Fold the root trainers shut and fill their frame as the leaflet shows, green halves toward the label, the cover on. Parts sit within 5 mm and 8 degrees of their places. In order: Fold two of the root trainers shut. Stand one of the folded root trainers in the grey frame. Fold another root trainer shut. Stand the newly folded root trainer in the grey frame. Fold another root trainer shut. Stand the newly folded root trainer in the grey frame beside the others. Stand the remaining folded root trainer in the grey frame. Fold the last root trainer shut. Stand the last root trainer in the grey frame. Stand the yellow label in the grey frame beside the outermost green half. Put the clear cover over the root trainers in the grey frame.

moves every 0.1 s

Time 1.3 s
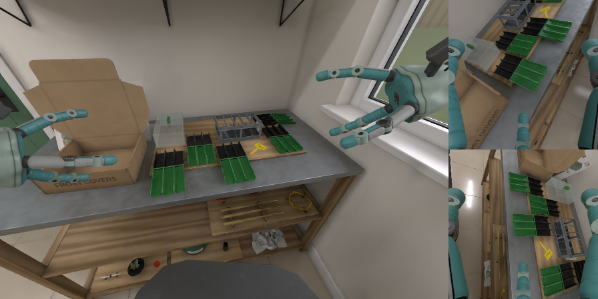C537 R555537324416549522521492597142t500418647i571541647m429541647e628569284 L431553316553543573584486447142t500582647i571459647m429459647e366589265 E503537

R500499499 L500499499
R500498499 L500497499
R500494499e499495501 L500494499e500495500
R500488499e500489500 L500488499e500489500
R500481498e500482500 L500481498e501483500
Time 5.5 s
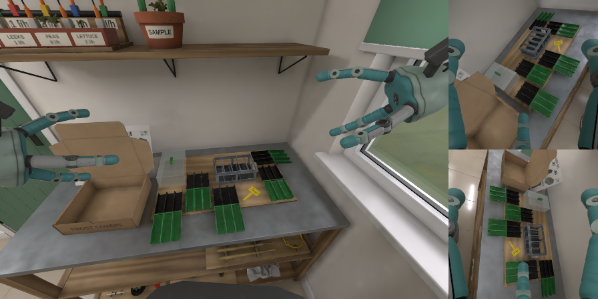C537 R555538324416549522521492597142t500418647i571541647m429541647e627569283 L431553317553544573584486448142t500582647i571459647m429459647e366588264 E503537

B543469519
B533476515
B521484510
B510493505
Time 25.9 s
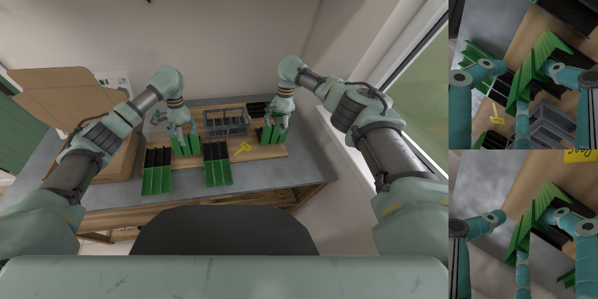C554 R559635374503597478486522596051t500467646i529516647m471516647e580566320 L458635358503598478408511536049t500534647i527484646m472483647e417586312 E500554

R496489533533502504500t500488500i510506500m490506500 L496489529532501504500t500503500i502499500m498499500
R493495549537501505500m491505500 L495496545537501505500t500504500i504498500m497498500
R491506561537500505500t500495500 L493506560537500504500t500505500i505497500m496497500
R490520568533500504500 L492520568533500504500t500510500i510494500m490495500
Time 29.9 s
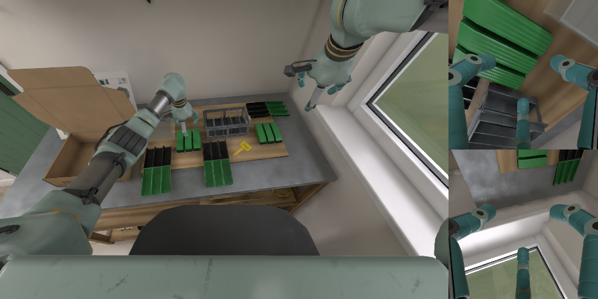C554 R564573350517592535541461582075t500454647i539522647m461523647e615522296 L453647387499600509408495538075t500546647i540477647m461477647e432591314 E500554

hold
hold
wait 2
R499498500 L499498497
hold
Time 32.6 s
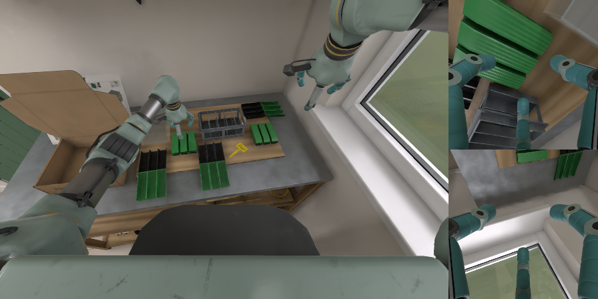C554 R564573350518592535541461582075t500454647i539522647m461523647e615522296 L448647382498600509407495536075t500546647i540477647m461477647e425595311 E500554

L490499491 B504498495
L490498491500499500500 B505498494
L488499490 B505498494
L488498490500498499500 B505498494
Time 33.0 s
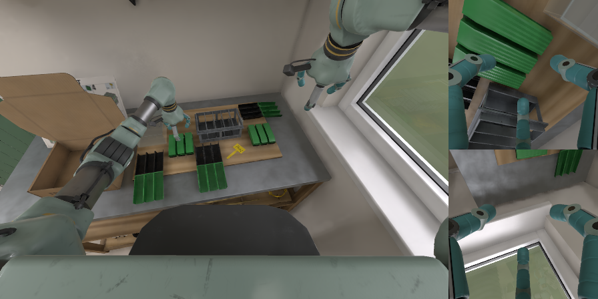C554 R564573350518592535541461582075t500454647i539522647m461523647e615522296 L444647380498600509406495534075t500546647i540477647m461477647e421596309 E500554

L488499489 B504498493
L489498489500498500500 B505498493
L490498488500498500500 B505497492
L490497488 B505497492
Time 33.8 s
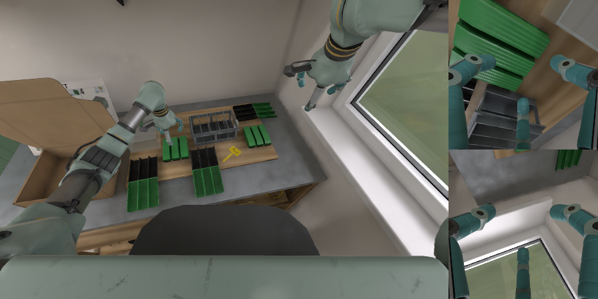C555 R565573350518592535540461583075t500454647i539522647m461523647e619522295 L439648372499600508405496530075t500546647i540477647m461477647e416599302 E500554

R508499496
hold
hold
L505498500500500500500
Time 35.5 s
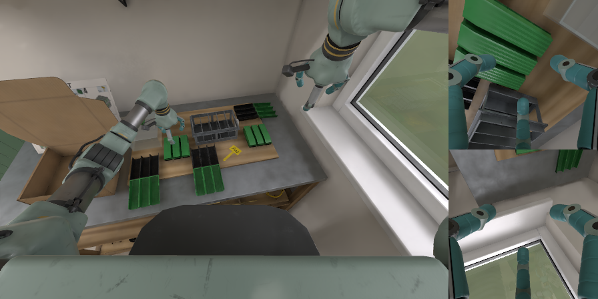C554 R563573351518592535540461583075t500454647i539522647m461523647e617522297 L440647375499600509405496532075t500546647i540477647m461477647e417599305 E500554

R504500500
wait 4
R504500499
R503500500
hold
hold
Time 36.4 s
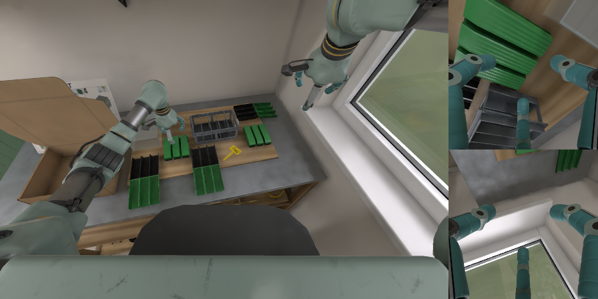C554 R563573351518592535540461583075t500454647i539522647m461523647e616522298 L440647376499600509405496532075t500546647i540477647m461477647e416599306 E500554

hold
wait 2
L504499501 B499500501
R503500500 L506499503 B498501502
L507499504 B497501503
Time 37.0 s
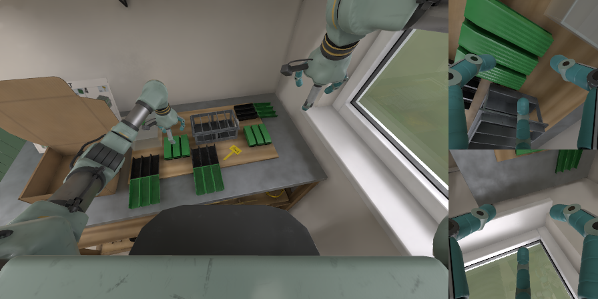C554 R563573351518592535540461583075t500454647i539522647m461523647e616522298 L440647376499600509405496532075t500546647i540477647m461477647e417599306 E500554

L507499505500501501500 B497501504
L507499505 B498502505
L508499505500502500500 B498502505
R501500501 L507499505 B497501503
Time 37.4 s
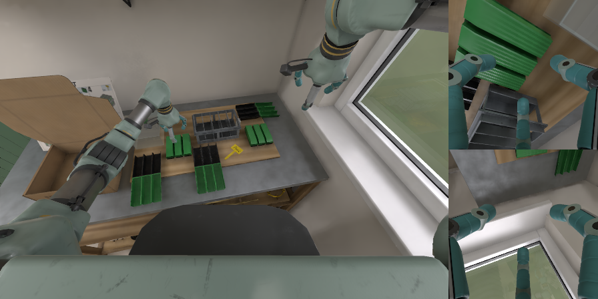C554 R562573351518592535541461583075t500454647i539522647m461523647e615522298 L441647378499600509406496533075t500546647i540477647m461477647e418598308 E500554

L506499505 B497501503
L505497503 B501500499
hold
R500499498 B500500500
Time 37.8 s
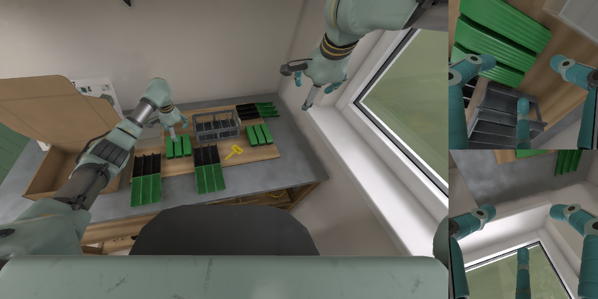C554 R562573351518592535540461583075t500454647i539522647m461523647e614521297 L442647379499600509406496533075t500546647i540477647m461477647e419597307 E500554

R502500499
hold
hold
R499498499 L501498499
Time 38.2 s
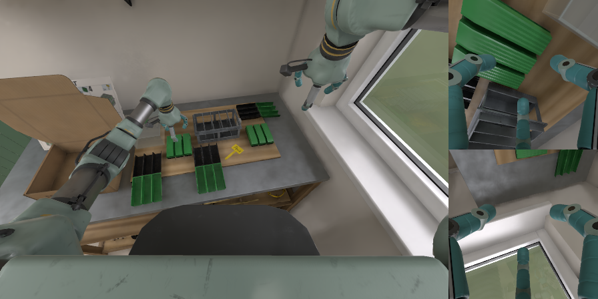C554 R562573351517592535540461583075t500454647i539522647m461523647e614522297 L442647379499600509406496533075t500546647i540477647m461477647e419597308 E500554

R495497497 L502495499
R485491494499498500500 L500487498
R471485490498496501500 L497478496499500500500
R455477486497495501500 L485476489494498498500
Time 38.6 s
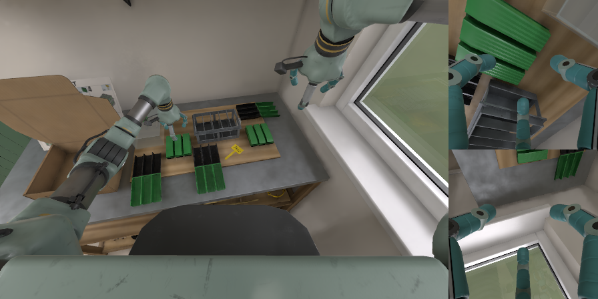C554 R556571349516593534539463584075t500454647i539522647m461523647e611519298 L442643378499600508406496533075t500546647i540477647m461477647e418596308 E500554

R442471482497494501500 L472481481488496497500
R436468480497493501500e454469516 L461488474484494496500
R434468480497493501500e452471514 L456492471482493495500
R435468480497493502500 L456493471481493495500
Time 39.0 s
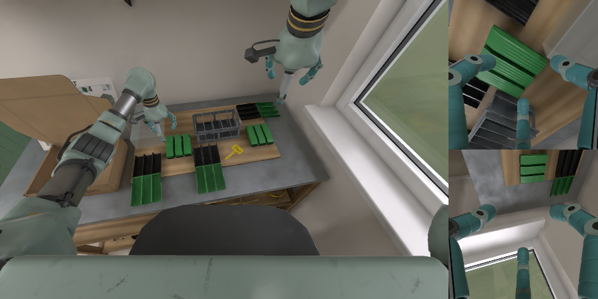C554 R536561343513594532532466588075t500454647i539522647m461523647e598508302 L430639370503600491404506527075t500546647i540477647m461477647e412591308 E500554

R435468480496493502500 L457494470481493495500
R439469480497493502500 L461493473483493496500e482478501
R444472482497493502500 L466493476485494497500e486479501
R457478485498495501500 L475494481489496498500e491482503
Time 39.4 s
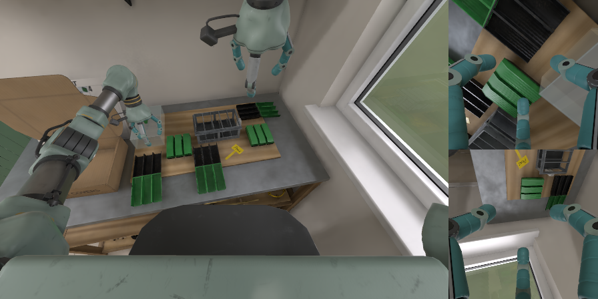C554 R516551337509595529526470592075t500454647i539522647m461523647e581498304 L418637361510596473403515518075t500546647i540477647m461477647e404585307 E500554

R472485490498496501500 L485496487492497498500e497488503
R487492494 L493497492e500493503
hold
hold
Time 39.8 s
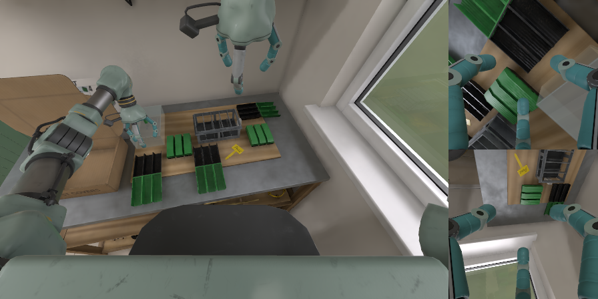C554 R510549335508596528524471593075t500454647i539522647m461523647e575495303 L415637359512594468403517515075t500546647i540477647m461477647e402582307 E500554

hold
hold
hold
hold
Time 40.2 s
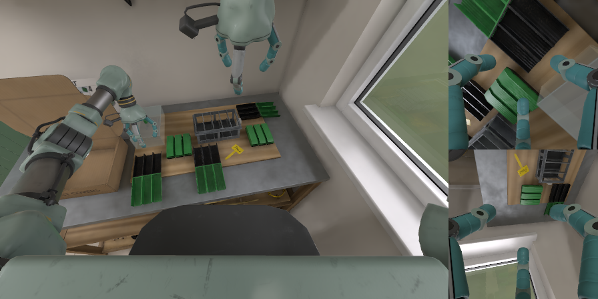C554 R510549335508596528524471593075t500454647i539522647m461523647e575495304 L415637359512594468403517515075t500546647i540477647m461477647e402582307 E500554

R501498499
R503499499 L502498499
L504497499
hold
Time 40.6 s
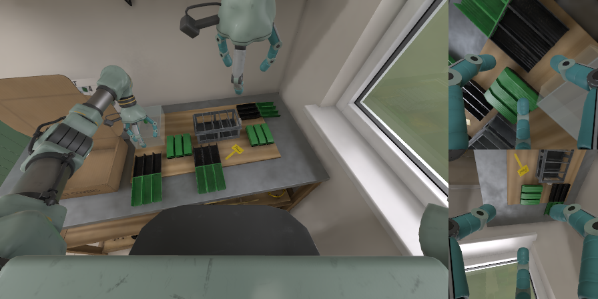C554 R511549335508596528524471593075t500454647i539522647m461523647e575495303 L415637359512594468403517515075t500546647i540477647m461477647e402582307 E500554

hold
R502499498 L501498498
hold
hold
hold
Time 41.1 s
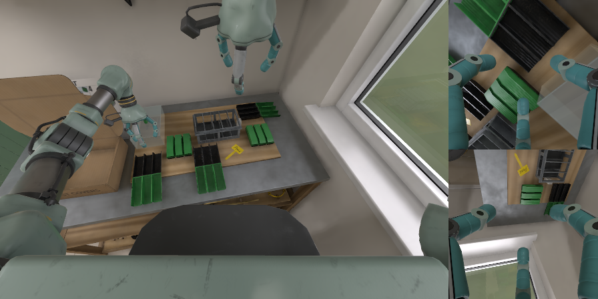C554 R511549335508596528524471593075t500454647i539522647m461523647e575495303 L415637359512594468403517515075t500546647i540477647m461477647e402582307 E500554

B506497491
B517493476
B528488461
B532486455
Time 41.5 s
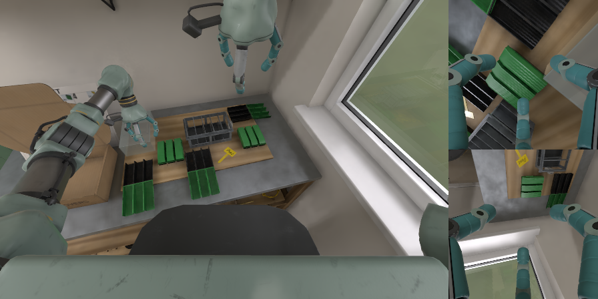C554 R512549336508596528524471593075t500454647i539522647m461523647e575496306 L416637361512594468403518515075t500546647i540477647m461477647e403582307 E500554

B529487459
B520492473
hold
hold
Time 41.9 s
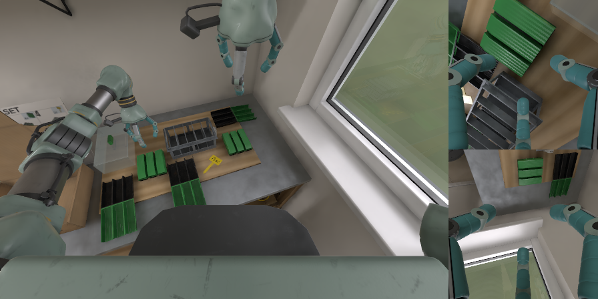C555 R510550333507596527524472593075t500454647i539522647m461523647e573495299 L414637357511594467403517515075t500546647i540477647m461477647e399582303 E500554

hold
hold
hold
hold
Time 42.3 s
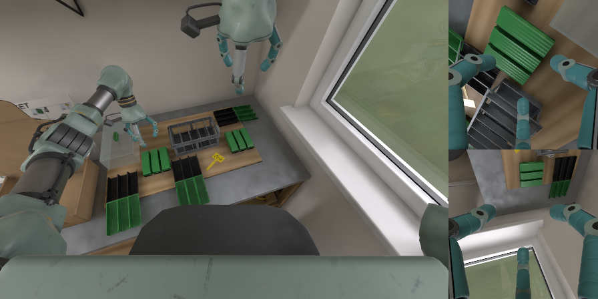C554 R511549336508596528524471593075t500454647i539522647m461523647e576495305 L416637360512594468403517515075t500546647i540477647m461477647e403582309 E500554

hold
hold
hold
hold
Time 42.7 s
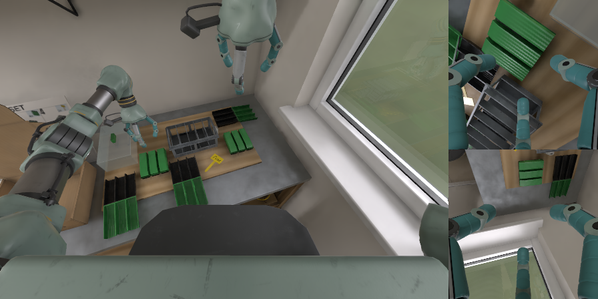C554 R511549334507596528524471593075t500454647i539522647m461523647e575495303 L415637358512594468403517515075t500546647i540477647m461477647e402582306 E500554

hold
hold
hold
R503500501 L502501500
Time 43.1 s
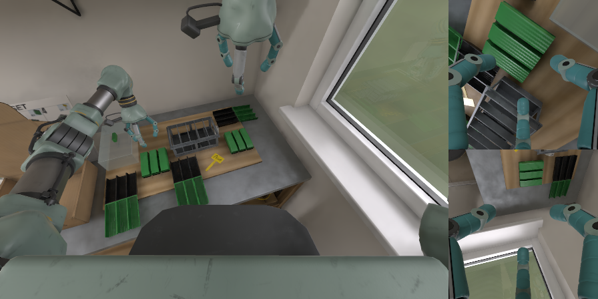C554 R511549335508596528524471593075t500454647i539522647m461523647e575495304 L415637359512594468403517515075t500546647i540477647m461477647e403582307 E500554

L502505498
L501517498
L502527499
L502532500
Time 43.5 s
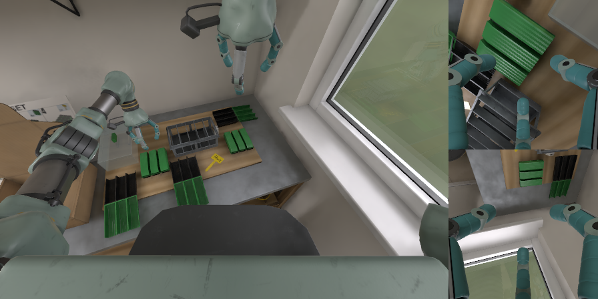C554 R511549335508596528524471593075t500454647i539522647m461523647e575495303 L415643359512594468403517515075t500546647i540477647m461477647e404584307 E500554

L502530501501500501500
L502525501499501501500
R502499499 L502522501497500500500
L500519500496500499500
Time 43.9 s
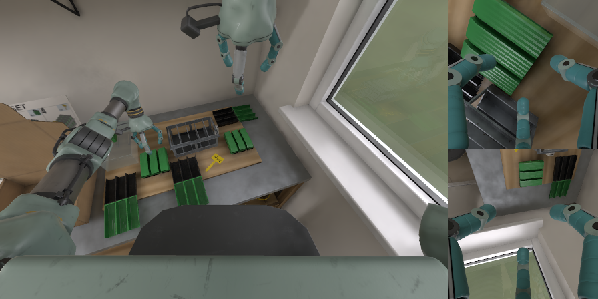C554 R511549335508596528524471593075t500454647i539522647m461523647e575495303 L416653360512593466403518515075t500546647i540477647m461477647e411587309 E500554

L502518496496500498500
L505514487496500498500
L508510477496500499500e496524487
L510505470496500499500
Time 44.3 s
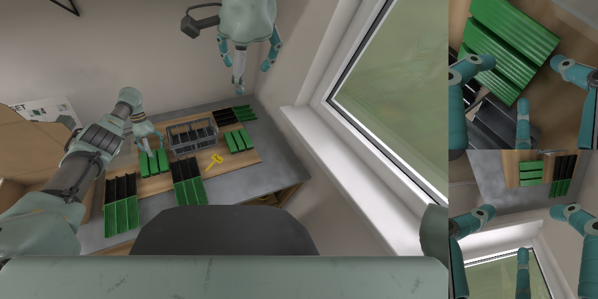C554 R511549335507596528524471593075t500454647i539522647m461523647e575495303 L417658357514591461403521514075t500546647i540477647m461477647e417587312 E500554

L510503466496500499500
L509501467495500499500
L508504475492500497500e497504496
L506503484490500497500
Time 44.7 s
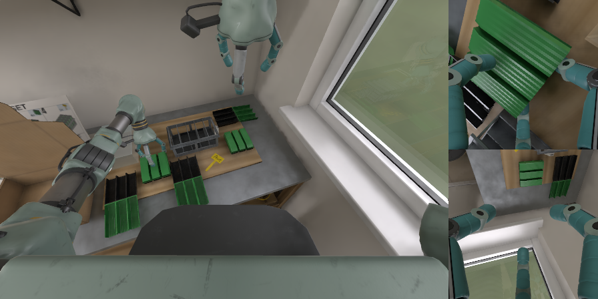C554 R511549335508596528524471593075t500454647i539522647m461523647e576495304 L420660348516588455404524513075t500546647i540477647m461477647e410597304 E500554

L504493491
L504479492498500499500e485489499
L505466486503500501500e460487486
R500498497 L506458478505500501500e449482480
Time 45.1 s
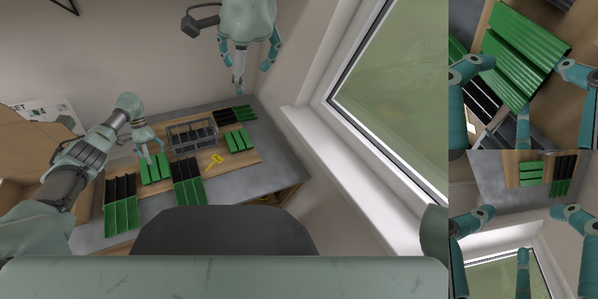C554 R511549335507596528524471593075t500454647i539522647m461523647e575495303 L421654345516587453404524512075t500546647i540477647m461477647e406594303 E500554

L510456469506500502500
L513456462506500502500
L517461454507500502500
L519467447507500502500
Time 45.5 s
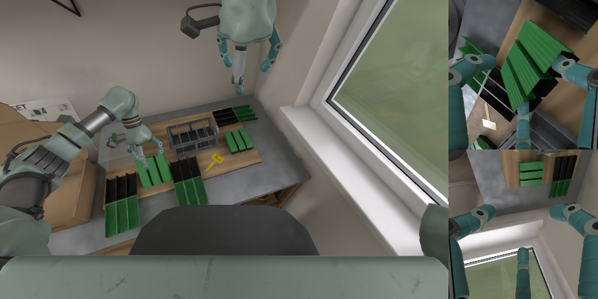C554 R511549335508596528524471593075t500454647i539522647m461523647e575495304 L425641334513591460403520514075t500546647i540477647m461477647e389587294 E500554

L520476443508500502500
L520486444507500502500e474500470
L517494453506500502500
L512499468
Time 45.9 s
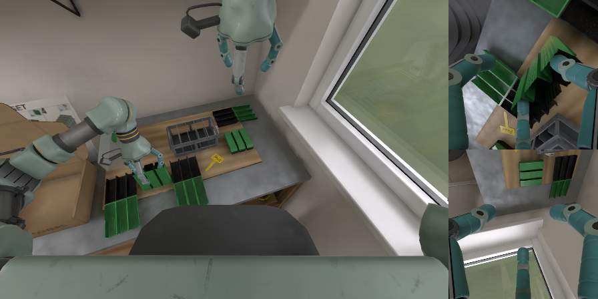C554 R511549335508596528524471593075t500454647i539522647m461523647e575495304 L431636317510594468403516516075t500546647i540477647m461477647e379586284 E500554

L506500483
L504500493501500500500
hold
hold
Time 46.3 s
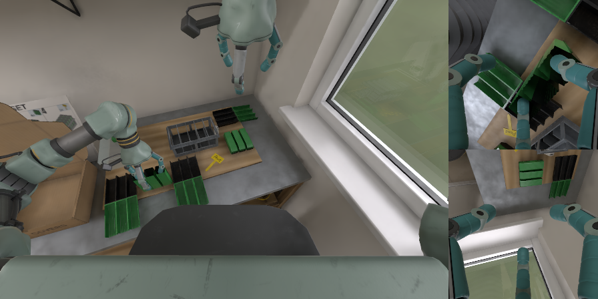C554 R511549335508596528524471593075t500454647i539522647m461523647e575495304 L432637314510595469403516516075t500546647i540477647m461477647e378586282 E500554

hold
hold
L499499500t500491500i493504500m507504500
L498500503500499500500t500488500i489506500m511506500
L497501505t500488500i489506500m511506500
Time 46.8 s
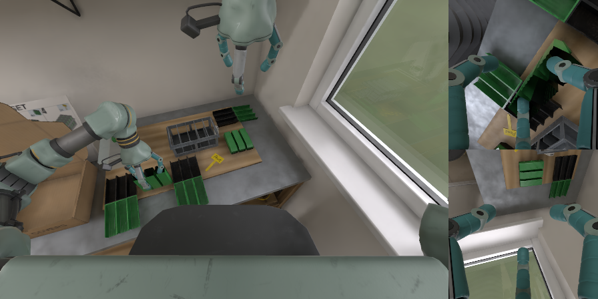C554 R511549335508596528524471593075t500454647i539522647m461523647e575495304 L431637315510595469403516516063t500538647i535480647m466480647e377587282 E500554

L498502506t500488500i489506500m511506500
L498503505500500499500t500494500i495503500m505503500
L499503504t500500499i495503500m500501500
L498497503t500496498i497501499m503505498
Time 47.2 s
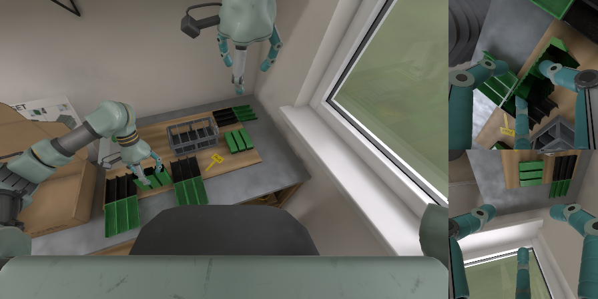C554 R511549335508596528524471593075t500454647i539522647m461523647e575495304 L430638317511594469403517515046t500531647i526485647m473481647e378587282 E500554

L497487505t500492497i493504497m509508496
L496465513t500487497i489506495m514511495
L498445523500497501500t500486496i489507495m515512494
L512436536502486501500i493504497
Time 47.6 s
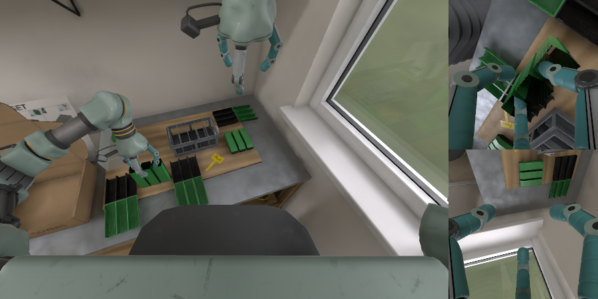C554 R511549335508596528524471593075t500454647i539522647m461523647e575495304 L429630321512594469403517515036t500529646i516491642m476480646e378581285 E500554

L529437545503475501500m512515494e519464538
L544444550504465500500t500489496m511516494e527472540
L551449552504461500500e532475540
L554458553505458500500e536478539
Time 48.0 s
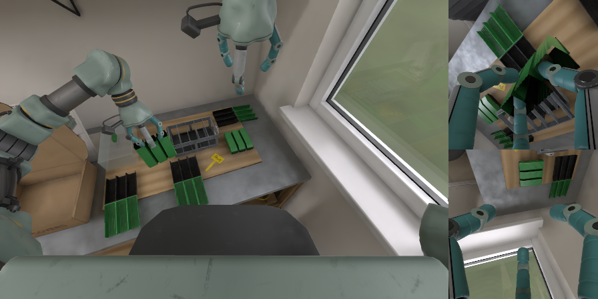C554 R511549335508596528524471593075t500454647i539522647m461523647e575495304 L440611337520596478403516483034t500529646i513493641m476480646e384569297 E500554

L557466555505456500500e540482537
L559479557506454500500e546491536
L561490559506453500500m510517494
L562498561506452500500
